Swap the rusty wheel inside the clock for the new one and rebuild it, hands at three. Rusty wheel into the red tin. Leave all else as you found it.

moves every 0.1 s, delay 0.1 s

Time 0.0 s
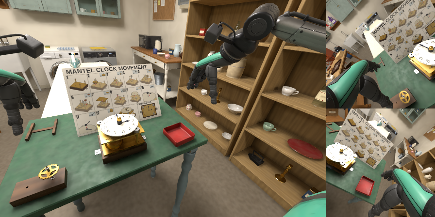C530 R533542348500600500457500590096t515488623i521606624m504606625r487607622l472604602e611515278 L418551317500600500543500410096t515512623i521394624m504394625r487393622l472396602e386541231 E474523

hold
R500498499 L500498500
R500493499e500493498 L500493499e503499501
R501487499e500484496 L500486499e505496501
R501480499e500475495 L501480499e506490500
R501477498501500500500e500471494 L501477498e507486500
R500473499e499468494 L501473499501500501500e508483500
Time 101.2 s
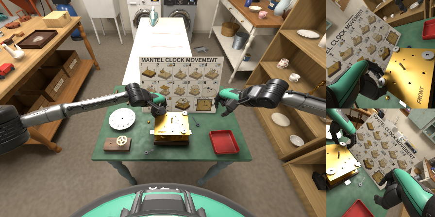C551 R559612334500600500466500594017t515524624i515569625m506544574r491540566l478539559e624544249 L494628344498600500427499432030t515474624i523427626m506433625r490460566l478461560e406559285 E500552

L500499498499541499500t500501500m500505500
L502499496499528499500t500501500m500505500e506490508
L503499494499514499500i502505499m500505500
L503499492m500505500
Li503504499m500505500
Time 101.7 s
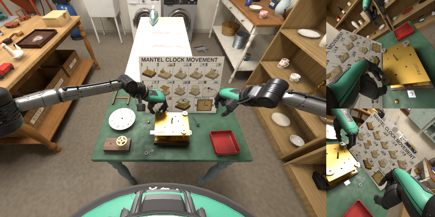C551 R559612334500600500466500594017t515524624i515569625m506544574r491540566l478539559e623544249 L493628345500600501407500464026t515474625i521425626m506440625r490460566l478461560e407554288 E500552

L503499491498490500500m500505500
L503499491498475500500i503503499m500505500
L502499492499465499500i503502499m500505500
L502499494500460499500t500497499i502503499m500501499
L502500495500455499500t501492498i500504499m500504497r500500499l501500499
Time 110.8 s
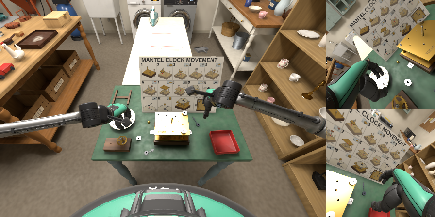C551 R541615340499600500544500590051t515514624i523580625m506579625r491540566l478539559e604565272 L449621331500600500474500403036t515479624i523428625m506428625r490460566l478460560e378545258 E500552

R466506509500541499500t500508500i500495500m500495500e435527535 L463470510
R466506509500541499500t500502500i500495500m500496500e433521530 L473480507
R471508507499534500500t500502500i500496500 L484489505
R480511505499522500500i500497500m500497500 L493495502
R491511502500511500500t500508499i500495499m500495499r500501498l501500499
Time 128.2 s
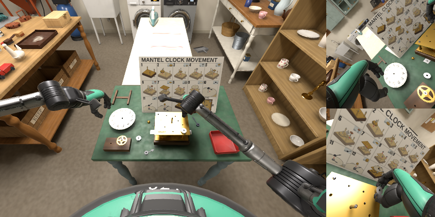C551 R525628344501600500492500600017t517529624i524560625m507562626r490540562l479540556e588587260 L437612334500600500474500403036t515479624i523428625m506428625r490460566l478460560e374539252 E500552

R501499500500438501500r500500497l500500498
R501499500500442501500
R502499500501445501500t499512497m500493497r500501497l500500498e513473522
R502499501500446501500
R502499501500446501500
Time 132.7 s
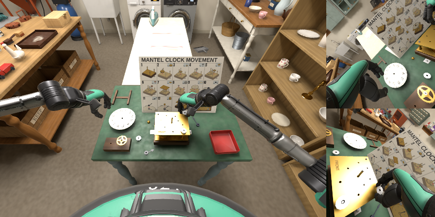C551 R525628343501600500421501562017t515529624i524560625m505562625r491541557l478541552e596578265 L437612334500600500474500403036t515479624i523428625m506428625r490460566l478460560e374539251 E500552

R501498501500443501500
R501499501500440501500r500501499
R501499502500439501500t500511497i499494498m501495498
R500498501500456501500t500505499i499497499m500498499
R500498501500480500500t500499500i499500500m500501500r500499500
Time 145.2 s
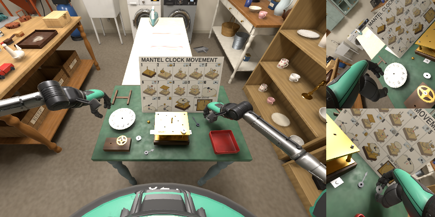C551 R559648347499600500474499597017t515529624i524562626m506561625r490543556l478542551e602582249 L437612334500600500474500403036t515479624i523428625m506428625r490460566l478460560e374539251 E500552

R501513500
R500507500
hold
hold
hold
R500501500
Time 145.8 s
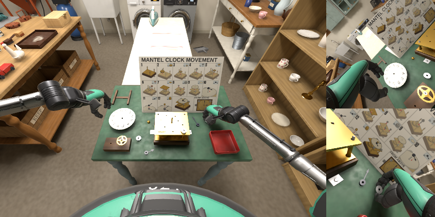C551 R559652347500600500474499597017t515529624i524562626m506561625r490543556l478542551e600583249 L437612334500600500474500403036t515479624i523428625m506428625r490460566l478460560e374539251 E500552

R500502500
hold
hold
hold
Rt500507499i499495499m500498500
Rt500500501i500499500m500499500
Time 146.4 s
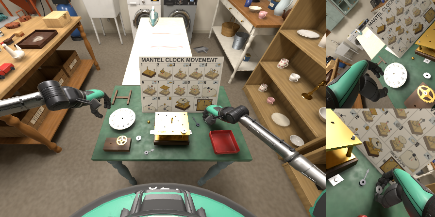C551 R559652347500600501474499597018t515529624i524562625m506561625r490543556l478542551e600584249 L437612334500600500474500403036t515479624i523428625m506428625r490460566l478460560e374539251 E500552

Rt500499500i500501500m500501500
Rt500498500i500502500m500502500
Rt500498499i500502499m500502499
Rt500497500i500503500m500503500
Rt500490500i500511500m500509500r500499504l500499503
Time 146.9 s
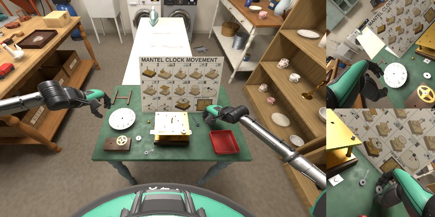C551 R559652347500600500474500597022t515527624i524565625m506564625r490543556l478542551e600584249 L437612334500600500474500403036t515479624i523428625m506428625r490460566l478460560e374539251 E500552

Rt500489500i499511500
Rt500489500i499511499r500498507l501498506
Rt500492500i499506499m500503500
R501496500t500495501i500501500r499500504l500500503
R501487500t500501501i500501501m500501500r500499504l500500503
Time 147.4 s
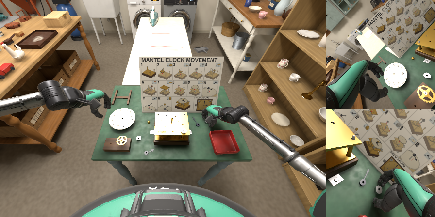C551 R559652347500600500474500597046t515515624i523578625m506573625r490541563l479539557e600583249 L437612334500600500474500403036t515479624i523428625m506428625r490460566l478460560e374539251 E500552

R500481500t500510500i500498501m500497500r500500502l500500502
R500481500t501516498i500495500m500495499r500500498l501500499
R499487499t500503500i500496500m500501500r500500501l501500501
R500494500
Rr500500502
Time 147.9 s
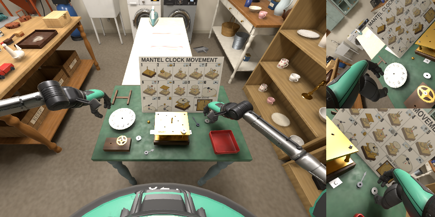C551 R559645347500600501474499597036t515522624i523574625m506573625r490540566l479539560e603582248 L437612334500600500474500403036t515479624i523428625m506428625r490460566l478460560e374539251 E500552

hold
hold
R487488490500510500500t500503500i500499500m500499500
R473476480500521500500t501508498i500496499m500497499r500500499l500500499
R461466471500530500500t500503500i500499500m500499500r500499500l500499500
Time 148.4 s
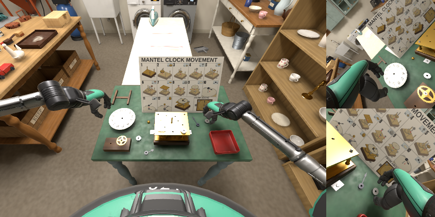C551 R554641343500600500487500599034t515523624i523572625m506572625r490541566l479539560e600584245 L437612334500600500474500403036t515479624i523428625m506428625r490460566l478460560e374539251 E500552

R456462468500535500500t500507499i500496500m500497500r500500499l500500499
R453459467500538500500t499497501i500500501m500500501r500500501l500500501
R453460466499539500500
R452466466499540500500i500501500
R454475467499538500500
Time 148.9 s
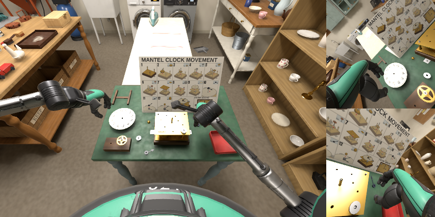C551 R532622327499600501549500587033t515523624i523571626m506571625r490540566l479539560e577598245 L437612334500600500474500403036t515479624i523428625m506428625r490460566l478460560e374539251 E500552

R465489475499528499500
R480502485499516499500l500500499
R492506494
R498503498500502500500
hold
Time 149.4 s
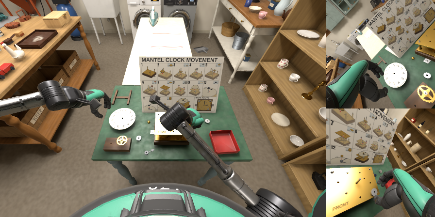C551 R522621320500600501571499571033t514523624i523571625m506571625r490540566l479539559e563601246 L437612334500600500474500403036t515479624i523428625m506428625r490460566l478460560e374539251 E500552

hold
hold
hold
hold
hold
hold
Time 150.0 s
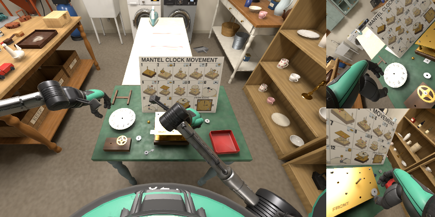C551 R522620320500600501571500570033t514523624i523571625m506571625r490540566l479539559e562601246 L437612334500600500474500403036t515479624i523428625m506428625r490460566l478460560e374539251 E500552

hold
R500509500e503500500
R500517500e504500497
R500519499e503501495
R500515499e501501495
R500509499e501500497
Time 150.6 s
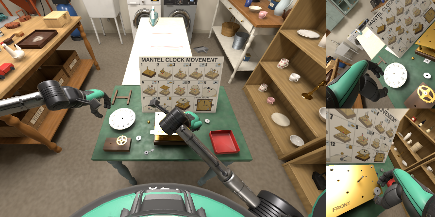C551 R522627320500600501571500570033t514523624i523571625m506571625r490540566l479539559e564601244 L437612334500600500474500403036t515479624i523428625m506428625r490460566l478460560e374539251 E500552

hold
R500500500
Rt501503500i500497500m500497500
Rt501506500i500495500m500495500
Ri500495500m500495500
Rt500505500i500495500m500495500
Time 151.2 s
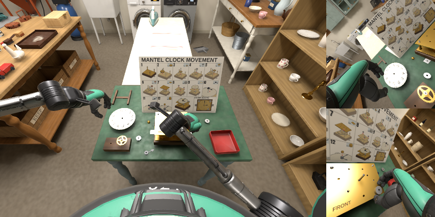C551 R522628319500600501571500570026t515526625i523567626m506568625r490540566l479539559e564601244 L437612334500600500474500403036t515479624i523428625m506428625r490460566l478460560e374539251 E500552

Rt499500500i500495500m500495500
Rt500499500i500495500m500495500
Ri500494500m500495500
Ri500499500m500494500
Rt500505499i500498499m500498499r500500499
Rt501511498i499496498m500497498r500500498l500500499
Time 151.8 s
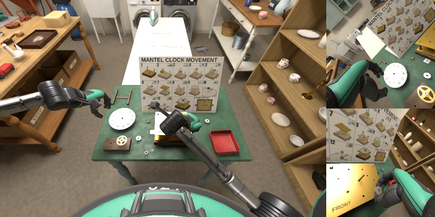C551 R522628320500600501571499570020t515526625i524562626m506560626r490540566l479539559e564601244 L437612334500600500474500403036t515479624i523428625m506428625r490460566l478460560e374539251 E500552

Rt501515496i499493498m500496497r500500497l501500497
Rt501511497i499494498r500500497
Ri499493498m500495498r500500497
Rm500494498r500500497l501500498
Rr500500497l500500498
hold
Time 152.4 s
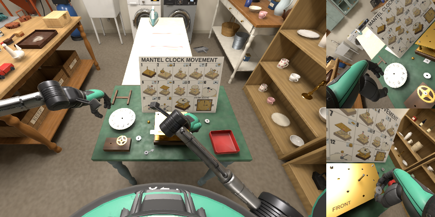C551 R522628319500600501571499570017t515528624i524561625m507561625r490540561l479539555e564601244 L437612334500600500474500403036t515479624i523428625m506428625r490460566l478460560e374539251 E500552

Rr500500497l500500498
hold
R500499500500489500500r500501497l500501498
R500499501500468500500
R500499501500452500500
R500499500500446500500i499495499r499501499l500501499e561480498
